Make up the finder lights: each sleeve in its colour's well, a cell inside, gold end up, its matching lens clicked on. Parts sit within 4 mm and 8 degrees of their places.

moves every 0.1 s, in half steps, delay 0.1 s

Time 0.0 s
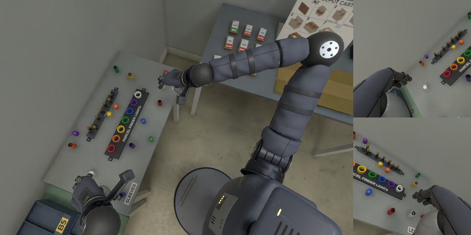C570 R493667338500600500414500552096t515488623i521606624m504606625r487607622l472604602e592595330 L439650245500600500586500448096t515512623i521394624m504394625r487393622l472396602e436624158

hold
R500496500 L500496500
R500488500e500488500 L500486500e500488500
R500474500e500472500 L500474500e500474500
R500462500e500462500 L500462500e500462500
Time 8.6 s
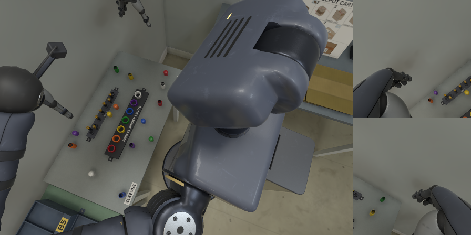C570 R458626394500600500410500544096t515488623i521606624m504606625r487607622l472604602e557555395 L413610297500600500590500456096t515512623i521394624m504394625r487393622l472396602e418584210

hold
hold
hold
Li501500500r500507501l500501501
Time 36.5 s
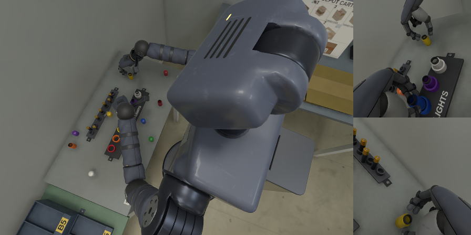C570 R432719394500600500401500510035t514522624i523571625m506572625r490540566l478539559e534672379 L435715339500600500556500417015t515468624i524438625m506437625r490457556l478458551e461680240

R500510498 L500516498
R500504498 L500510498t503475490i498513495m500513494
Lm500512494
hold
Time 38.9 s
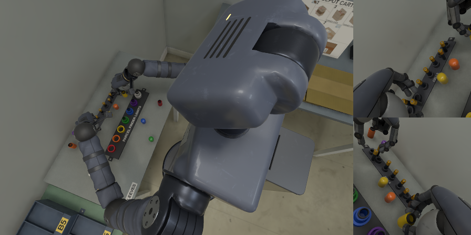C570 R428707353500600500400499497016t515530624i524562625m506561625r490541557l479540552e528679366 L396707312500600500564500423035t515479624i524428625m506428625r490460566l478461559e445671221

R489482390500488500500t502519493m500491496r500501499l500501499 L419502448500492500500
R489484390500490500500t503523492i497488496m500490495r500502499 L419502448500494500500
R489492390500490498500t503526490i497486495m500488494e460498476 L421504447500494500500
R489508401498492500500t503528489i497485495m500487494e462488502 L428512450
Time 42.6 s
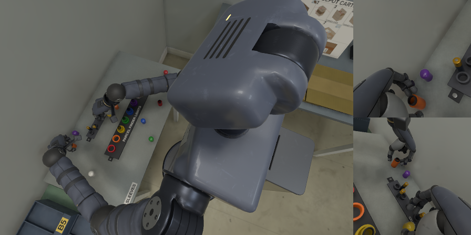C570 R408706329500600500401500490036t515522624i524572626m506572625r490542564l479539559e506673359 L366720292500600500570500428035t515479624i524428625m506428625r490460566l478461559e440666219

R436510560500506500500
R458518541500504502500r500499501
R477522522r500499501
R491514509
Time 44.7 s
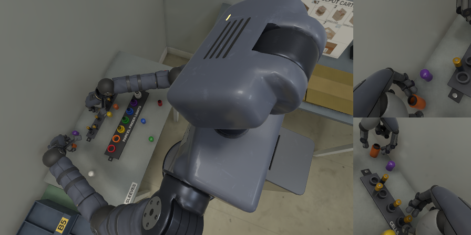C570 R398716338500600500400500493021t515529624i524564625m506564626r490540566l479539560e500670358 L366720292500600500570500428035t515479624i524428625m506428625r490460566l478461559e440666219

R500502500t500505500i500496500m500494500
Rt500505500i500496500m500495500
Rt500504500i500496500m500495500
Rt500504500i500496500m500495500
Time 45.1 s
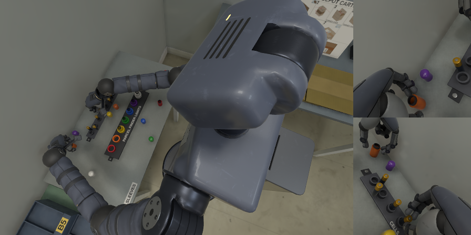C570 R398716338500600500400500493009t515534624i524559625m506557625r490540566l479539560e500670358 L366720292500600500570500428035t515479624i524428625m506428625r490460566l478461559e440666219

R500498500t500501500i500495500m500495500
R502488500t500503499i500499499m500499499
R504476499t501509497i499497499m500498498r500500498l500501498
R515460494t501515495i499496498m500496497r500500497l500500497
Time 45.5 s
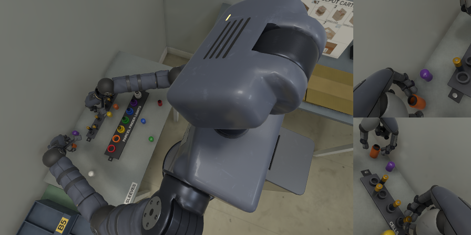C570 R398712338499600500400499493006t516536624i524558625m506555625r490540565l479539559e500670358 L366720292500600500570500428035t515479624i524428625m506428625r490460566l478461559e440666219

R532450487500498500500t501515495i499494498m499494497r500500497
R557452479500496498500i498492497m499493497r500500497l501500497e535508527
R576458470500494498500t501512496r500500497e546508535
R588466466500492498500i498491497m500495498r500500497l501501498e553514530
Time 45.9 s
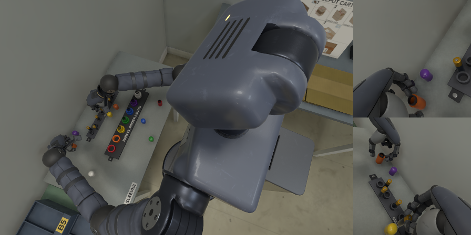C570 R409703334500600500400500491003t515538624i524558626m506553624r490540562l479539555e507672364 L366720292500600500570500428035t515479624i524428625m506428625r490460566l478461559e440666219

R590472464500492498500m500496498r500500497l500500498e556518520
R584482465500492498500
R572492471r500501497l500500498
R548506481500496498500
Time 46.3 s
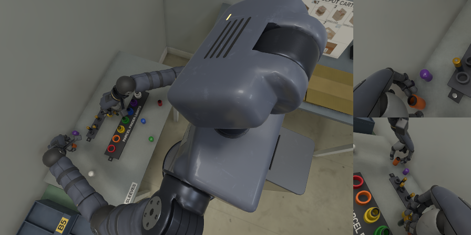C570 R427699327500600500401500486003t515537624i524558626m506553624r491540559l479539553e518676367 L366720292500600500569500428035t515479624i524428625m506428625r490460566l478461559e440666219

R525514490
R510512497r499501499l500501499
hold
hold
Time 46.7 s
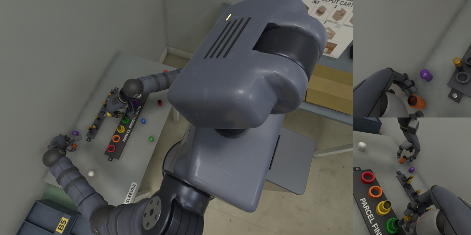C570 R430701326501600500401501485003t515537624i524558626m506553624r490542557l479540552e521676367 L366720292500600500570500428035t515479624i524428625m506428625r490460566l478461559e440666219

Rr500501499l500501499
R500500500498500502500
R501500504493500507500
R501500506487500510500
R503508506491500507500
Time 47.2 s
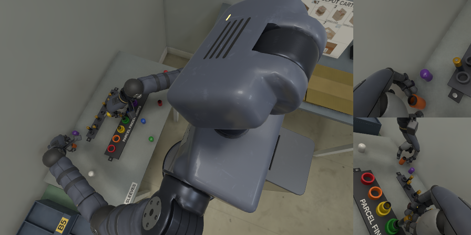C570 R430701326497600496401497485003t515537624i524558626m506553624r490542556l478541551e524677368 L366720292500600500570500428035t515479624i524428625m506428625r490460566l478461559e440666219

R502516502
R500518500
R500518498m500497499
R500522498
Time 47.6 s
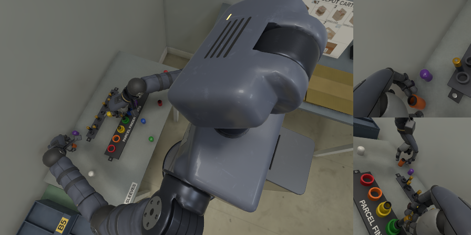C570 R430705327495600494401494485003t515537624i524558626m506553625r490542556l478541551e527678368 L366720292500600500570500428035t515479624i524428625m506428625r490460566l478461559e440666219

R500528500
R500528500
R500522500
R500516500i498490496
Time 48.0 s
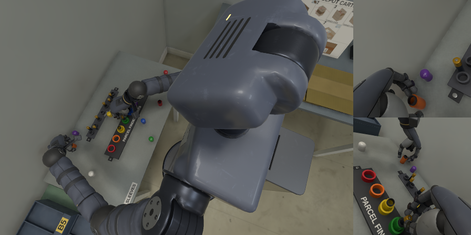C570 R430710327495600494401494485003t515538624i524558626m506553625r490542556l478541551e528678367 L366720292500600500570500428035t515479624i524428625m506428625r490460566l478461559e440666219

R500512500
hold
Rt501510497i498492497m500498499
Rt501508497i498493497m501499499
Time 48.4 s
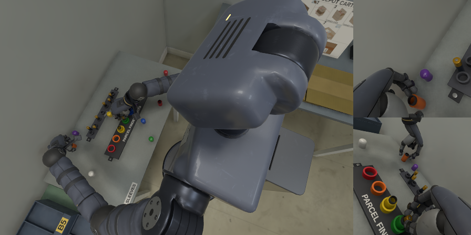C570 R430712327495600494401494485003t515537624i524557625m506553625r490542556l478541551e529679366 L366720292500600500570500428035t515479624i524428625m506428625r490460566l478461559e440666219

R500500500
Rt501506498i499494498 Lt500496500i500504500m500503500
Rt500502500i500498500m499499500 L500502500t500489500i500511500m500511500
R500502500t500499500i500501500m499500500 Lt500491500i500508500m500508500
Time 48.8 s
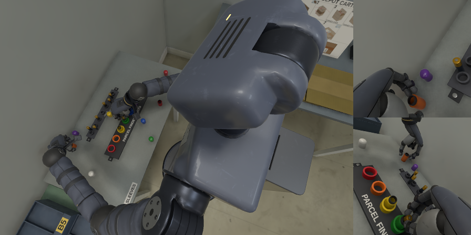C570 R430712327495600494401494485004t515537624i524558625m507554625r490542556l478541551e529679366 L366720292500600500570500428031t515477624i524430625m506430625r490460566l478461559e440666219

Rt500498500i500502500m499502500 Lt501490498i499504499m500504499r500500499
Rt500497500i500503500m500504500 Lt502477492i498510497m499509496r500500497l501500498
R500494500t500496500i500504500m500505500 Lt504464483i497517493m499517492
R500488500t500494500i499505500m500509500r500500503l500500503 Lt504465483i497520492m499519491r500500497l501500497
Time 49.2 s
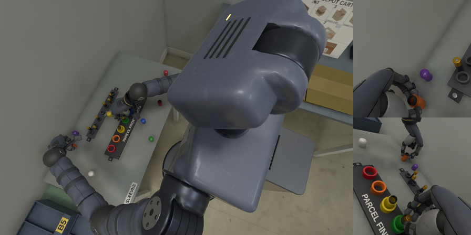C570 R430712327495600494401494485010t515534624i525561626m505556625r490542556l478541551e529679366 L366721292500600500570500428016t515467623i524436625m506436625r490460564l479461558e440666219

R500478502r500499504l500499503 Lt505465483i497521492m499519491r500500497
R497472505m501505500r500500505l501498506 L502498500r500500497l500500498
R487472510500502500500m501502501r500499504l500499504 L504488501r500500497l500500498
R476476518502504498500r500500503l500500503 L510476502r500500497l500499498
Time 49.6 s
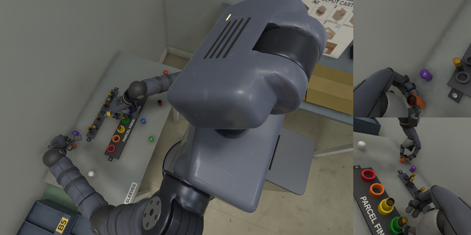C570 R429707327495600494401494485021t515529624i524565626m506564625r490542561l479540556e526678367 L367720292500600500569500428015t515467623i524437625m505437624r490460561l479461555e440666219

R462484528502506498500r500500502l500500502 L537466504500502500500t505467484i497519493m501517492l500499498
R453490534502508498500r500500502 L566464508500506500500t505468485i497518493r500499498l500499498
R449494538504510497500 L587468513500508500500t504469486m500516493l500499498
R448496540504510497500r500500502l501500501 L599474515500510498500t504470487i497517494r500499498
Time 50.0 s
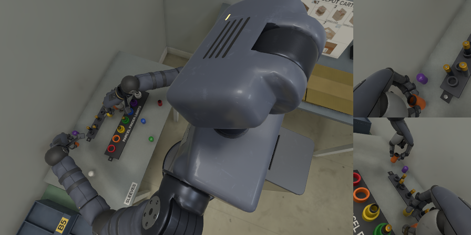C570 R421704334497600495401496490022t515529624i524565626m506565626r490541564l478540558e518675368 L376713294499600500568500426015t515467623i524437625m507436625r490460558l479459553e444668213

R448502540504512497500r500499501 L603480514500510498500t504471487i498516494m498515493r499499499l500499499
R445506539504512497500r500499501 L603482514500512498500t504472488m499515493l500499499
R447508538504510497500r500499501l500499501 L604486516500512498500t504473488i498515494r499499499
R453512536504508497500 L603488514500510500500t504473489m500514494r500498499
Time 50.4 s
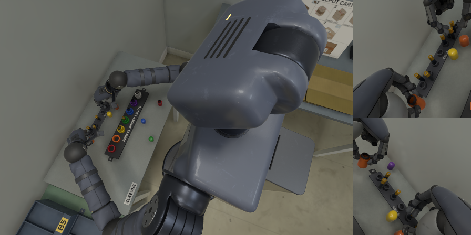C570 R409705342499600498400499498022t515529624i524565626m506565626r490541565l479540559e508671366 L399709297500600500561500421015t514467623i525437625m505437625r490459557l478458551e451672207

R464516530504506499500 L597494513500510500500
R475518520 L587500513500508498500
R486516512502502500500 L560510509500504498500
R493512505 L531518505
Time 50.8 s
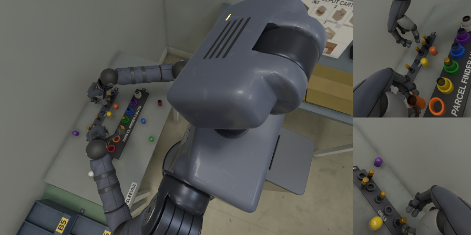C570 R402709348500600500400500502022t515529624i524565626m506565626r490540566l479539560e503669365 L419708301500600500556500417015t514468624i524437625m505437625r490457556l478458551e458675206

R498508500 L512514502
hold
hold
hold
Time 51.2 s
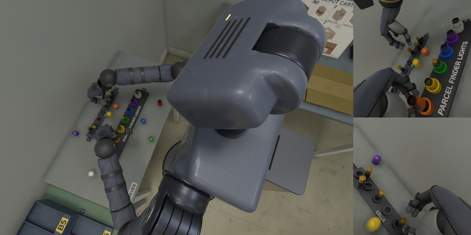C570 R401710348500600500400500502022t515529624i524565626m506565626r490540566l479539560e503669365 L421710301500600500556500417015t514468624i524437625m505437625r490457556l478458551e459676206

R500506500 L500508500
R500514500 L500518498
R500520498 L500520498
R502522500 L500518500
R500518500 L502518500
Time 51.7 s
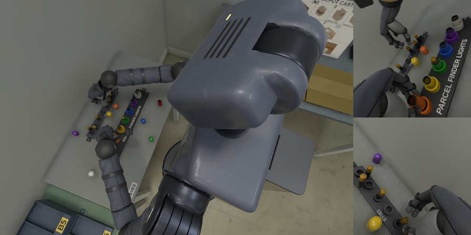C570 R401714348500600500400500502022t515529624i524565626m506565626r490540566l479539560e504670364 L421714301500600500556500417015t514468624i524437625m505437625r490457556l478458551e460676205

R500512500 L502520500
R500506500 L500516500
L500510500
hold
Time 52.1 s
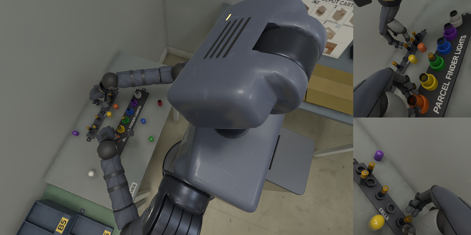C570 R401716348500600500400500502022t515529624i524565626m506565626r490540566l479539560e504670363 L421717301500600500556500417015t514468624i524437625m505437625r490457556l478458551e461677205

hold
hold
R500500500t500504501i500495500m500494500 L500500500t502485495i498508498m500507497
R500502500 L500502500t501500500i500501500m500501500
Rt500504500i500494500m500494500 Lt500501500i500499500m500499500
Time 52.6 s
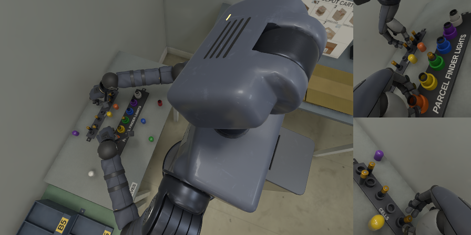C570 R401716348500600500400500502014t515532625i524561626m506560626r490540566l479539560e504670363 L421718301500600500556500417018t515470624i524437625m505436625r490457556l478458551e461677205

Rt500506500i500494500m500494500 L500498500t500502500i500497500m500497500
Rt500506500i500494500m500494500 L500492500t500502500i500496500m500496500
R500498500t500505500i500494500m500494500 L500482500t500508500i500492500m500492500r500501502l500501501
R502488500t500504498i499497499m500498498 L498466500i500494500m500494500r500503503l501502505
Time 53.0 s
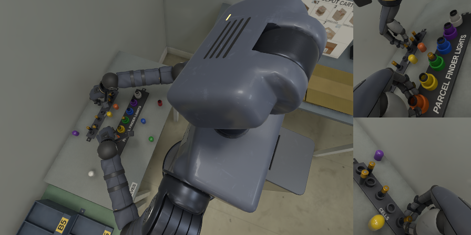C570 R401716348500600500400500502007t515534625i524556626m507555627r490540566l479539560e504670363 L421716301500600500556500417026t515473624i525432625m505431625r490457556l478458551e461677205

R504476499t501510496i499496498m499496497r500500498l500501498 L494456503500502500500m501497500r500502506l500501503
R516462498t501516494i498494497m499494496r500500497l501500497 L479460511500504500500i499499500r500501504l501501505
R533452491500498500500r500500497l501501497 L461468520500506500500l500501504
R560452483500496500500i498492497m500493497r500500497l501501497 L444478531500510500500r500500502
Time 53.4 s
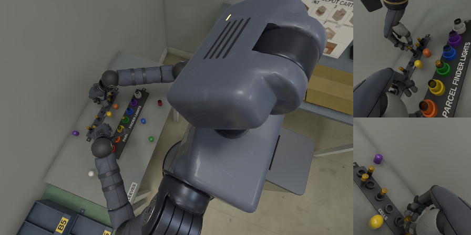C570 R405708347500600500400500501004t515537624i524557626m506554625r490540563l479539557e506671365 L416708303500600500554500416035t514478624i524428625m506428625r490460562l478460557e455675208

R580458478498494500500i498491497r500500497e557512532 L431484539500514500500r500500502l500501502
R591466474498492500500r500500497l500500498 L425492540500516500500r500500502
R593472474500490498500r500500497l500500498 L427500540500516500500r500500502l501500501
R587482474500492498500 L436508534500512502500r500500502
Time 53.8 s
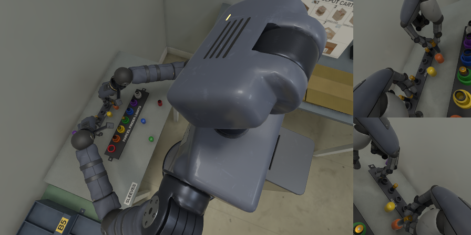C570 R423700342499600500400499496004t515537624i524557626m506554625r490540560l479540554e520673372 L401706311501600500544499410035t514478624i524428625m506428625r490460564l478461559e444670218

R576492478500494498500i498491496m500495497r500501497l500501498 L449516526500508502500r500500502
R552506484 L470518515
R527514492 L487516506
R510512497r499501499l500501498 L496512503
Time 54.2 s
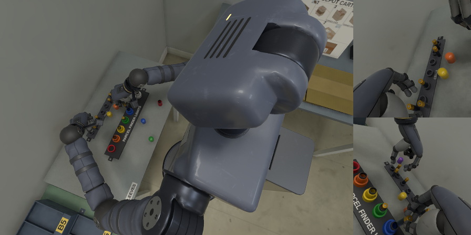C570 R435701339500600500400500493004t515537624i524557625m506554625r490541557l479541552e529675373 L393709315500600500541500409035t514478624i524428625m506428625r490460566l479461559e441668224

hold
hold
Rr500501499
R500500500 L500500498t501497500i500503500m500503500
R498508500 L500506498t501496500i500504500m500504500
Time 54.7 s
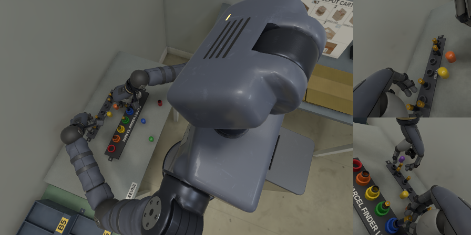C570 R435701339500600500400500493004t515537624i524557625m506554625r490542556l478542551e529675373 L393710315500600500541500409035t514478624i524428625m506428625r490460566l479461559e441668224

R496516501 L500512498i500504500m500504500
R498518500 L500518500t500497500i500504500m500504500
R500516500 L500522500t500497500
R500522500 L502520500i500501500m500501500
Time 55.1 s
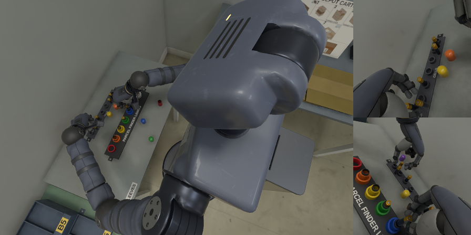C570 R435704339500600500400500493004t515537624i524557625m506554625r490542556l478542551e530676373 L393713315500600500541500409025t515474624i524433625m506434625r490460566l479461559e442669224

R500528500 L502512500t501485496i499507498m500507497r500500498l500500498
R502528500 L500506500t500497500i500502500m500502500r499500500l500501500
R502522500 Lt501488497i499506499m500506499r500500498l500500499
R502518500 Lt499507502i501497501m500496502r500500501l500500501
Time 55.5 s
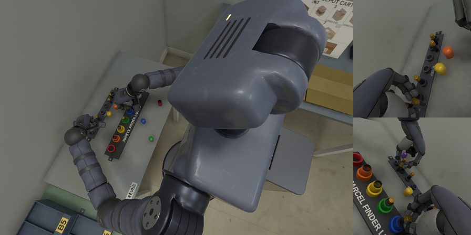C570 R435710339500600500400500493004t515537624i524557625m506554625r490542556l478542551e532677372 L393716315500600500541500409012t516465623i523438625m506438624r490460565l479461559e443669224

R500512500
R500506500 Lt499509502
Lt500503501
hold
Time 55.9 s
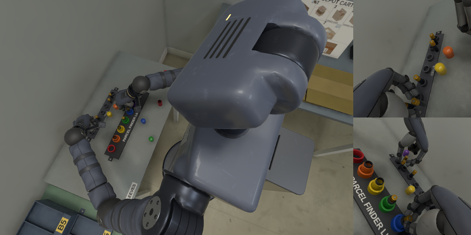C570 R435712339500600500400500493004t515537624i524557625m506554625r490542556l478542551e532677371 L393716315500600500541500409022t515472624i524435625m506435625r490460566l478461559e443669224

hold
hold
Rt501512496m499495498r500501500 Lt500498500m500501500
R500500500t500506498i499496498m500498499 L500502500t500494500i500504500m500505500
R500502500t500499500i500501500m501500500r500499500
